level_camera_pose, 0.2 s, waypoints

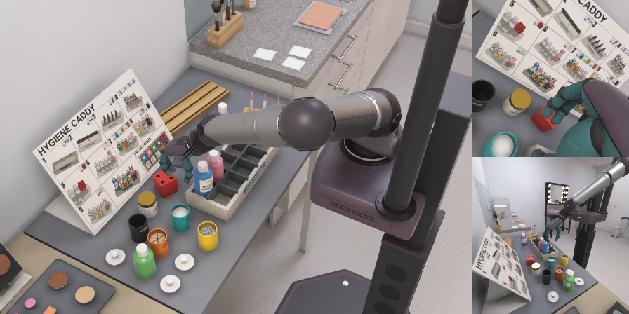R -157 1146 1077, 0 100 0, -81 0 59, 40, tips 15 19 124, 23 74 126, 6 74 125, -10 40 65, -22 39 59. Base. Camera 1357, 0 71 71, 100 0 0
R461787519500600500419500559040t500500500i500500500m500500500r500500500l500500500 B500500500

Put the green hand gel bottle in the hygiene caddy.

R452788505500600500413500549041r500500501l500500501
